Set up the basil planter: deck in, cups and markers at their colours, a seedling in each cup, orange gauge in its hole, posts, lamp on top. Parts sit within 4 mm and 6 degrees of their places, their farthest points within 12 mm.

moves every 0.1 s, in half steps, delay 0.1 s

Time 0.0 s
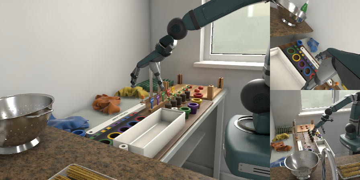C515 R509548457500600499408500540096t515488623i521606624m504606625e615469416

hold
R500498500
R500492500e500492500
R500482500e500482500
R500474500e500472500
R500468500e500466500
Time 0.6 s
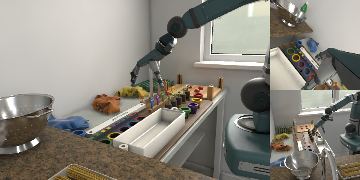C515 R509546457500600499408500540096t515488623i521606624m504606625e615467416

R500462500e500460500
R500454500e501458498
R500446500e504458498
R500448500e503458500
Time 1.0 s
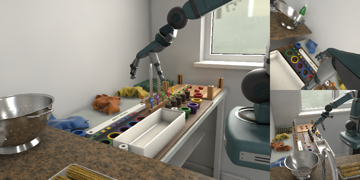C515 R509538457500600499408500540096t515488623i521606624m504606625e615459416

R500456500e500458500
R500460500e500458500
R500460500e500458500
R500456500e500458500
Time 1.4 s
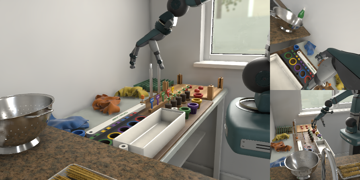C515 R509527456500600499408500540096t515488623i521606624m504606625e616450416

R500458500e500458500
R500458500e500458500
R500460500e500458500
R500460500e500458500
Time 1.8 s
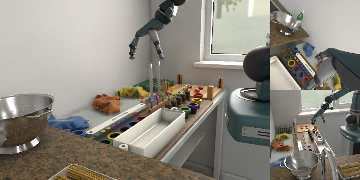C515 R509518456500600499408500540096t515488623i521606624m504606625e616441416

R500458500e500458500
R500458500e500458500
R500460500e500458500
R500458500e500458500
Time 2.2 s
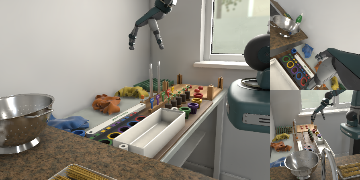C515 R509509456500600499408500540096t515488623i521606624m504606625e616432416

R500458500e500458500
R502456501e500458500
R502460501e500458500
R499458502e500458500
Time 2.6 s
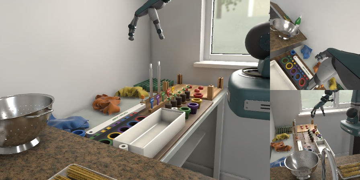C515 R510500456500600499408500540096t515488623i521606624m504606625e616423416

R499458502e500458500
R500458500e500458500
R500458500e500458500
R500460500e500458500
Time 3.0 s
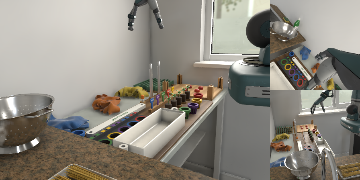C515 R509493457500600499408500540096t515488623i521606624m504606625e616414416

R500460500e500458500
R500458500e500458500
R500458500e500458500
R500458500e500458500
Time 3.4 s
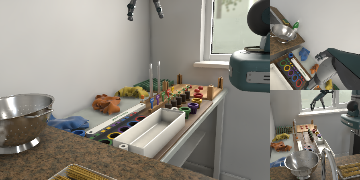C515 R509483457500600499408500540096t515488623i521606624m504606625e616405416

R500460500e500458500
R500466500e497458500
R500474500e496462502
R500484500e497474500
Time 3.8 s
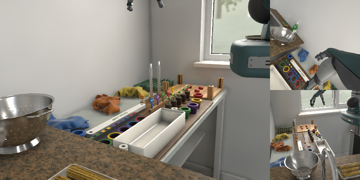C515 R509475457500600499408500540096t515488623i521606624m504606625e616396416

R500492500
hold
hold
hold
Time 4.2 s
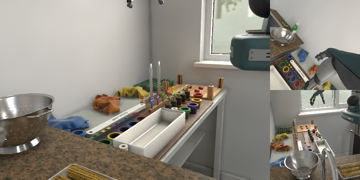C515 R509473457500600499408500540096t515488623i521606624m504606625e615393416

R511508520500506500500t500502501i500498501m500498500
R523520540500514500500t500512501i500488501m500488500
R537534562500522500500t500511501
R545540578500526500500t500513500i500488500m500488500
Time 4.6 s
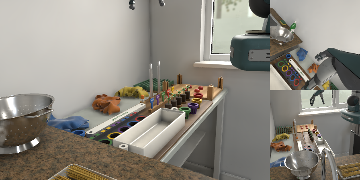C515 R512474460500600499410500544096t515492624i521601625m504603625e615393415

R552546586500528500500t500511500i500489500m500488500
R558548587501530498500t500512500i500488500m500488500
R563546588501530498500t500514500i500489500m500488500
R566546588501530498500t500512500i500489500m500488500
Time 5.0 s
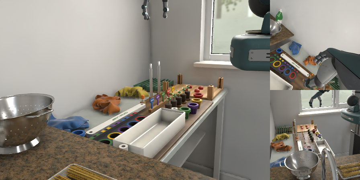C515 R521484476500600499421500561064t515507624i521585626m504586625e610393415

R568548587503530500500t500510500i500488500m500488500
R574548583503532500500t500509500i500489500m500488500
R577546578501530498500t500508500i500494500m500495500
R582546572501530498500t500503500i500496500m500496500
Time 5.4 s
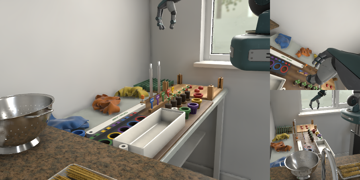C515 R535494493499600499437500577036t515520624i521571626m504572625e603392418

R588548566503530500500t500503500m500498500
R591548562503530500500t500504499i500495499m500497499
R595548557501530498500t500502500i500499500m500499500
R598546552501530498500i500501500
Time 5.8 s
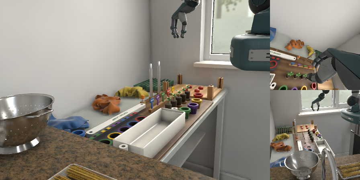C515 R551504507499600500455500589027t515526624i521567625m504568625e598392425

R603546545501530498500
R605546539501530498500i500501500
R605546532501530498500
R608548524501530498500
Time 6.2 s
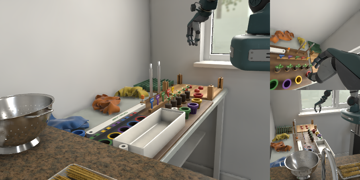C515 R571514516499600500475500597026t515526624i521567625m504568625e596392435

R609548518501530498500
R610546511501530498500
R610546506501530498500
R609546501501530498500
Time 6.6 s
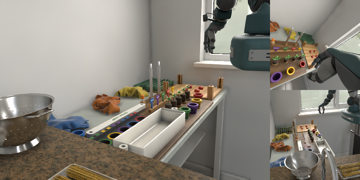C515 R592524520499600500497500600026t515526624i521567625m504568625e599395446

R610548496501530498500
R609548494498530499500
R606546491498530499500
R600540490501526498500
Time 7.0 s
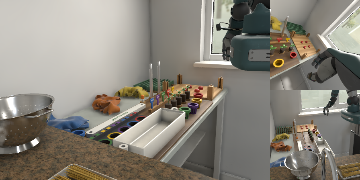C515 R613533519499600500518500598026t515526624i521567625m504568625e606399458

R580532490501520498500
R556522493501514498500
R532510496
R514504498
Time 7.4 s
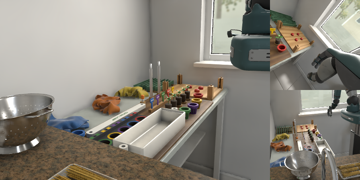C515 R629540518499600500533500594026t515526624i521567625m504568625e614404464

hold
R503500500500500500500
hold
B499500505
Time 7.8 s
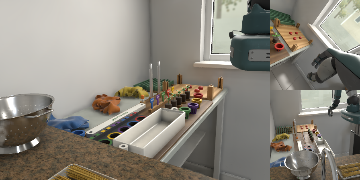C515 R630541518500600500534500594026t515526624i521567625m504568625e615404465

B499500514
B498500525
R498500499 B496500535
B495500544
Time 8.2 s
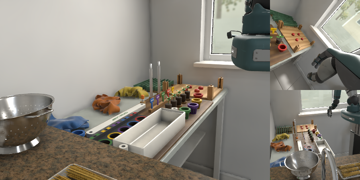C515 R626541518500600500530500596026t515526624i521567625m504568625e614404465

B494500553
B494500560
R497500500 B493500566
B492499572
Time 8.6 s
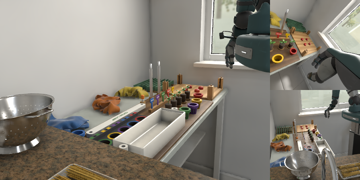C515 R614541518500600500516500599026t515526624i521567625m504568625e609404463

B492499577
B492499580
B491499582
B491499583
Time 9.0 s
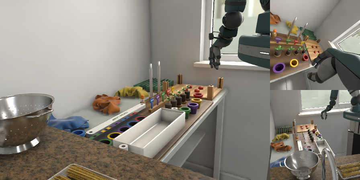C515 R592541514500600500491500600026t515526624i521567625m504568625e602404460

B491499582
B492499579
B492499576
B492499572
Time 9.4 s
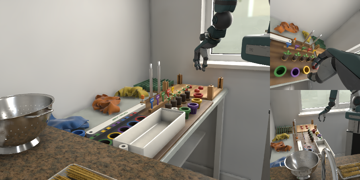C515 R573541505500600500467500595026t515526624i521567625m504568625e595404455

B493499566
B494500559
B495500551
R498500500 B495500543
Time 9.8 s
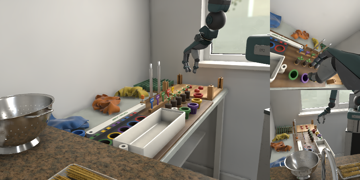C515 R560541495500600500450500587026t515526624i521567625m504568625e591404450

B496500534
B497500525
R500500500 B499500514
R500500502 B501500507
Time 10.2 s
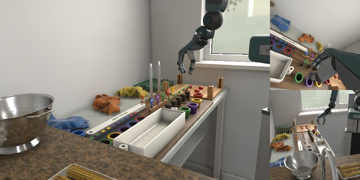C515 R554541489500600500442500582026t515526624i521567625m504568625e589404447

B504500512
B508500527
R498500498 B513500544
R498500496 B517501557
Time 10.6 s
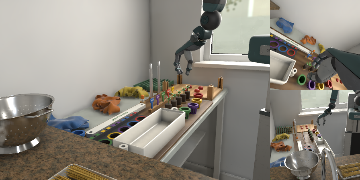C515 R549541484500600500438500579026t515526624i521567625m504568625e586404444

B520501567
B521501571
R500498500 B521501571
B520501568
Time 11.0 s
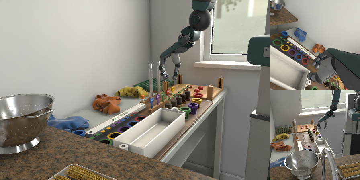C515 R530541462500600500424500565026t515526624i521567625m504568625e576404431

B518501560
B514501548
B510500533
B505500517
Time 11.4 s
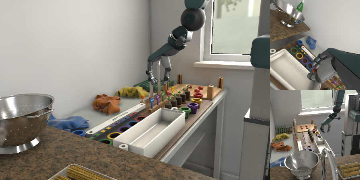C515 R519541441500600500414500552026t515526624i521567625m504568625e568404417

R501500503
hold
hold
hold
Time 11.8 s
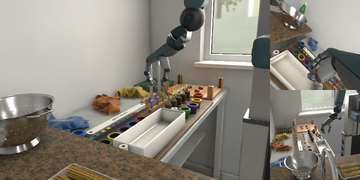C515 R518541440500600500414500550026t515526624i521567625m504568625e567404415

B500500500
E489502
E463507
E429513
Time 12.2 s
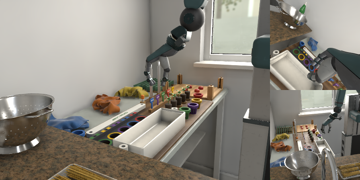C515 R518541440500600500414500550026t515526624i521567625m504568625e567404415

E397519
E374523
E366525
E375523
